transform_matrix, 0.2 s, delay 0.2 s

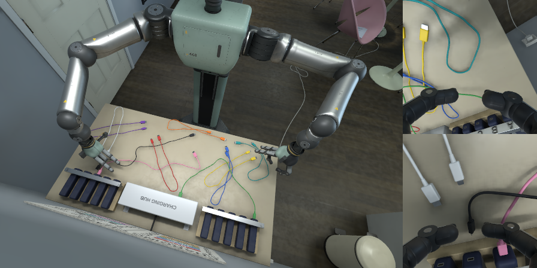R 634 -404 49, 14 -3 -99, 20 98 0, 25, tips 0 -22 129, 23 103 129, 0 21 131, -23 103 129. L 464 440 137, 20 -15 -97, 63 78 0, 25, tips 0 23 129, 23 -103 129, 0 -20 131, -23 -103 129. Base. Camera 821 145 966, -46 -8 -89, -26 96 5
right matrix: -0.969 0.204 0.140 0.634 0.202 0.979 -0.031 -0.404 -0.143 -0.002 -0.990 0.049; gripper: 0.025; thumb: 0.000 -0.022 0.129; index: 0.023 0.103 0.129; middle: 0.000 0.021 0.131; ring: -0.023 0.103 0.129
left matrix: -0.750 0.631 0.198 0.464 0.612 0.776 -0.155 0.440 -0.251 0.005 -0.968 0.137; gripper: 0.025; thumb: 0.000 0.023 0.129; index: 0.023 -0.103 0.129; middle: 0.000 -0.020 0.131; ring: -0.023 -0.103 0.129
base: 0.000 0.000 0.000

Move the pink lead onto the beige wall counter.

right matrix: -0.969 0.204 0.140 0.631 0.201 0.979 -0.030 -0.394 -0.144 -0.001 -0.990 0.050; middle: 0.000 0.021 0.130; ring: -0.023 0.102 0.129
left matrix: -0.750 0.631 0.197 0.464 0.612 0.776 -0.154 0.440 -0.251 0.005 -0.968 0.138; thumb: 0.000 0.022 0.129; ring: -0.023 -0.103 0.128
base: 0.004 -0.010 0.000
